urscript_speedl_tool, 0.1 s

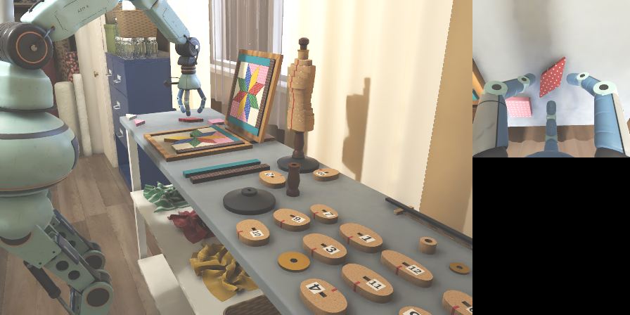R -189 349 1566, 0 100 0, 11 0 99, 58, tips 0 -37 147, 32 18 146, -32 19 147. Base. Camera 394, 0 33 94, 100 1 0

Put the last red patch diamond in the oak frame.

speedl(in_tool([-0.005, 0.004, 0.041, 0.00, 0.00, 0.00]), a=5)
rq_move(151)
set_thumb([0.000, 0.000, 0.000])
set_index([0.000, 0.000, 0.000])
set_middle([0.000, 0.000, 0.000])
set_base([0.000, 0.000, 0.00])
